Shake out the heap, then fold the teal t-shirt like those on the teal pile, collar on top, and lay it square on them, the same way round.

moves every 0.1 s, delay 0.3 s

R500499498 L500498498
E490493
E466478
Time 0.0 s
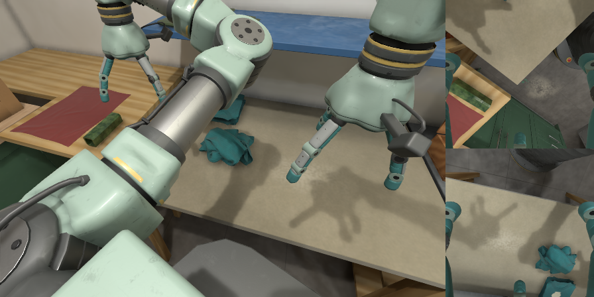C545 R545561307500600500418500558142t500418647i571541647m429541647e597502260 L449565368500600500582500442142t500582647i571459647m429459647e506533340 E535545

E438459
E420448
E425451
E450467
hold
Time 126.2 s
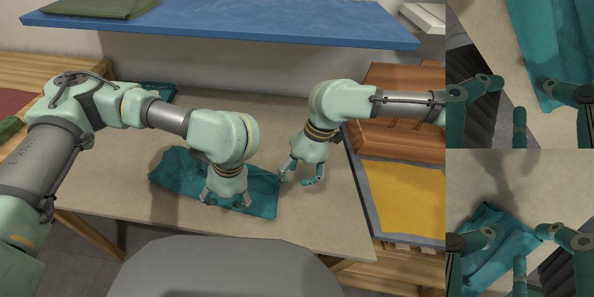C549 R549620333490599492488491401043t500470647i525515647m475515646e614547301 L504617314498599511507490599043t500529647i526485647m474485647e439556328 E503549

R497506510500499502500 L521507497502488500500
R497506509500499502500 L521507497502489500500
R496506509500499502500 L521508498503489500500
R496507508500499503500 L521509498503489499500
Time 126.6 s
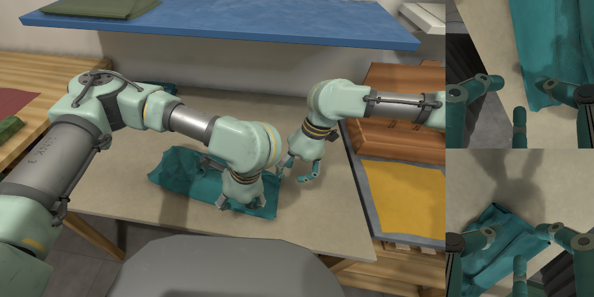C549 R549623337486599491490490401043t500470647i525515647m475515646e613550302 L512620314496599513492487599043t500529647i526485647m474485647e448556329 E503549

R495508508500498503500 L521509498503489499500
R495509508 L521511498502489499500e524509496
R495509508500498502500 L522512498502490500500e525512495
R495509507500499502500 L521513498502490500500
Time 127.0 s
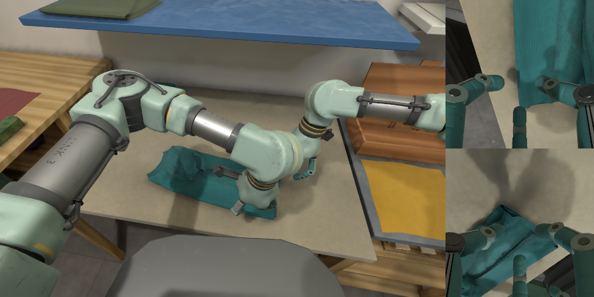C549 R547626341483598491492489401043t500470647i525515647m475515646e611553303 L520624313494599516476483596043t500529647i526485647m474485647e457556328 E503549

R495509506500499503500 L521512498502490500500
R495509505500499502500 L519511499502491499500
R496508504500499502500 L517511499502492499500
R496506504500499501500 L514509499502494500500
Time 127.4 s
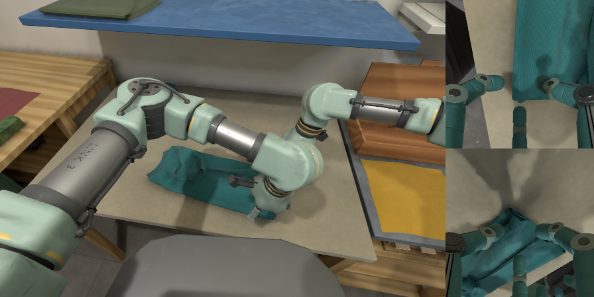C549 R546629343481598490494489401043t500470647i525515647m475515646e609557304 L527629313492598517466481592043t500529647i526485647m474485647e467559326 E503549

R496504503500499501500 L510507499502495500500
R497503501 L507504498501496500500
R498501500 L504502499
hold
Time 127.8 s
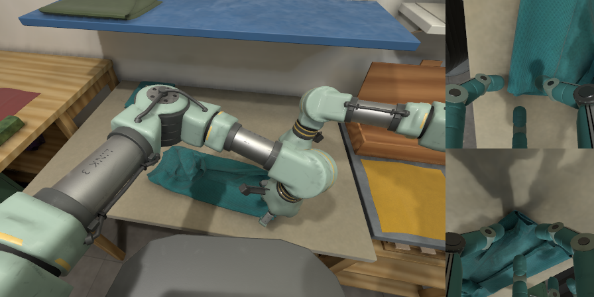C549 R544632345479597489495488401043t500470647i525515647m475515646e608559305 L533633313491598519458479588043t500529647i526485647m474485647e473561324 E503549

hold
hold
R499500499 L499500499
R498502499 L499502499
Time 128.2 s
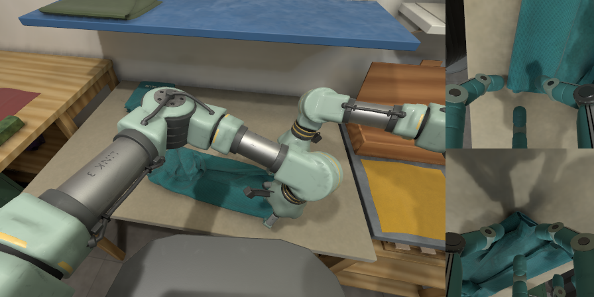C549 R544633345479597489496488401043t500470647i525515647m475515646e607560305 L534633313490598518456479587043t500529647i526485647m474485647e475561323 E503549

R498505499 L498505500
R497506498 L498507500
R497508498 L498508501
R496508498 L498509500
R497508498500500501500 L498508501501500499500
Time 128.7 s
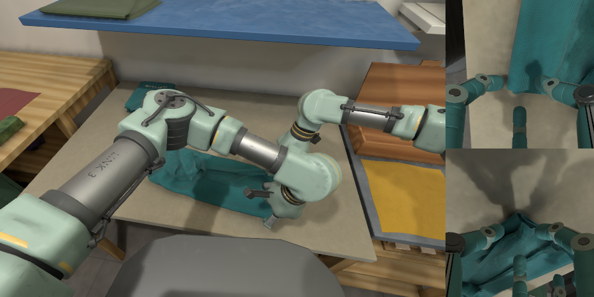C549 R544635345479597489496488401043t500470647i525515647m475515646e607561306 L534635313490598519456479587043t500529647i526485647m474485647e474563323 E503549

R497508498 L498508501
R498508498 L498508500
R497508498 L498508500
R497506499 L498507500
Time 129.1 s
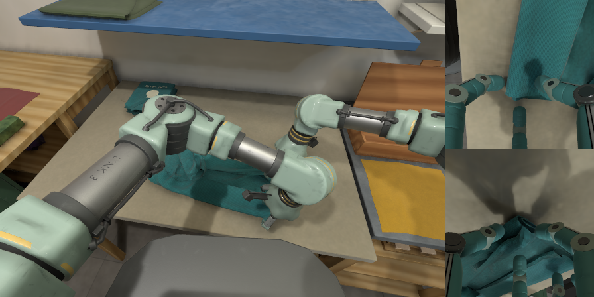C549 R543638345478597489496488401043t500470647i525515647m475515646e607564305 L534639314491598519456479587043t500529647i526485647m474485647e474566323 E503549

R498504499 L499505501
R499502499 L499502500
hold
hold
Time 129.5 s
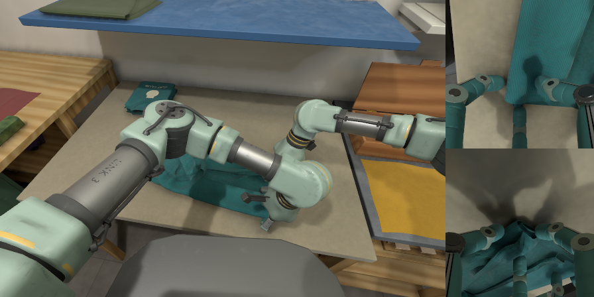C549 R542641345478597489496488401043t500470647i525515647m475515646e606566306 L534642315491598519456479587043t500529647i526485647m474485647e473568323 E503549

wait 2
R498500498 L499499499
R498501498 L499500500
R498502498 L499501500
R498502499 L499502500
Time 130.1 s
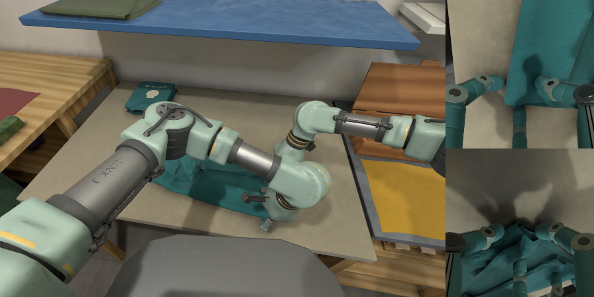C549 R542641345478597489496488401043t500470647i525515647m475515646e606566306 L534642314491598519456479587043t500529647i526485647m474485647e473569323 E503549

hold
hold
L498501500
Rt500502500i498499500m502499500 Lt500498500i498501501m502501501
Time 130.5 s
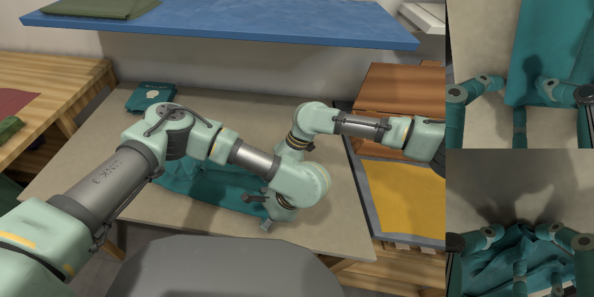C548 R542642345478597490496488401043t500471646i525515646m475515646e606566306 L534642315491598519456479587043t500529647i526486646m474486646e473569323 E503549

Rt500508497i490493496m511494496 Lt500492497i491505497m509505497
R499501498t500517494i479487490m521487490 Lt500483494i480511492m520511491
Rt500522491i474484485m526485485 L499500499t500480491i476513487m525514486
R499499498t500513495i484491492m516491492 Lt500489496i486507494m514508494
Rt500502501i497499501m503499501 L499499498t500498501i498501501m502501501
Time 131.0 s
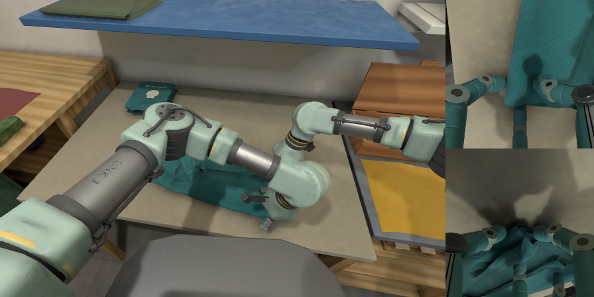C549 R542643345478597489496488401023t500479644i516509643m484509643e605567306 L533643315491598519456479587025t500521644i518490644m483490644e473569323 E503549

R499501499t500496504i504504505m496503505 L499500499t500502503i503498504m497498504
R498502499t500494504i507505505m494505505 L499501499t500502502i504497503m496498503
R498503499t500497502i504503503m496503503 L499501500t500501502i504497503m497498503
Rt500498502m499501502 L499502500m497499502
